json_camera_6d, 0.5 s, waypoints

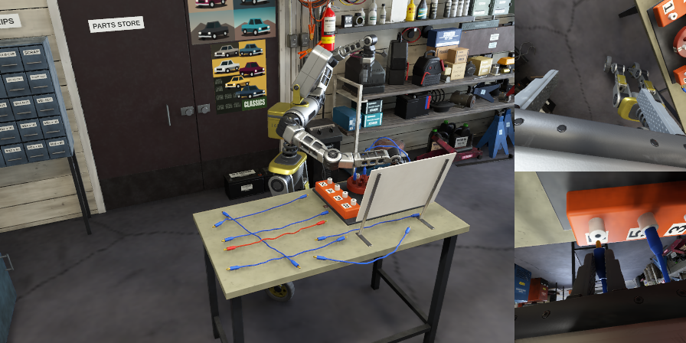R 764 43 2107, 55 57 61, -50 -36 79, 15. L 640 -549 2428, 4 89 45, -42 42 -80, 110. Base. Camera 1151, -4 -89 -45
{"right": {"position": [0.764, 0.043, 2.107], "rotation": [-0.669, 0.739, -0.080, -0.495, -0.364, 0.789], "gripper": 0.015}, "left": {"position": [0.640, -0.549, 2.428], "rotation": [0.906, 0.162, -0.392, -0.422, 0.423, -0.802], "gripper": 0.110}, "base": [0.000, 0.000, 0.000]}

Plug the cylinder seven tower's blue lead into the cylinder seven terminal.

{"right": {"position": [0.764, 0.048, 2.111], "rotation": [-0.670, 0.738, -0.080, -0.495, -0.364, 0.789], "gripper": 0.000}, "left": {"position": [0.640, -0.548, 2.428], "rotation": [0.906, 0.162, -0.392, -0.422, 0.423, -0.802], "gripper": 0.110}, "base": [0.000, 0.000, 0.000]}
